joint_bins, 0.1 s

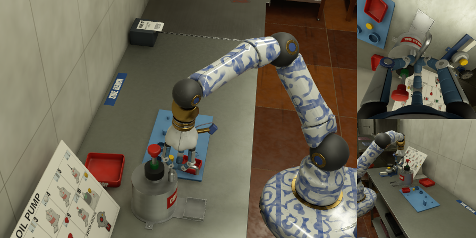R joints -140 -37 -96 95 -39 79 -40, 489 127 197, 6 2 -100, 3 100 3, 3, tips 0 -13 144, 4 6 142, -5 6 142. Torso joints 535. Base. Camera 374 1039 1159, 10 -75 -65, -99 -15 2

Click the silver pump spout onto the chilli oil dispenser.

127 128 128 128 128 128 128 17 128 117 133 141 135 135 114 135 135 128 128 128 128
